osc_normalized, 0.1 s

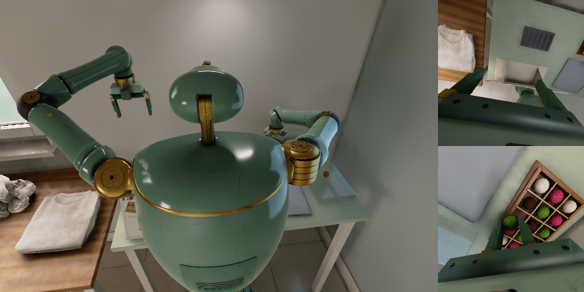R 533 -341 95, 0 1 -100, 66 75 0, 31. L 425 277 433, 0 0 -100, 0 -100 0, 110. Base. Camera -433 5 891, 79 -5 -61, -9 -100 -3

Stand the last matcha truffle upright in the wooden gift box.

[0.047, 0.008, -0.037, 0.000, 0.000, 0.000, 0.49, 0.000, 0.000, 0.000, 0.000, 0.000, 0.000, -1.00, 0.000, 0.000, 0.000]
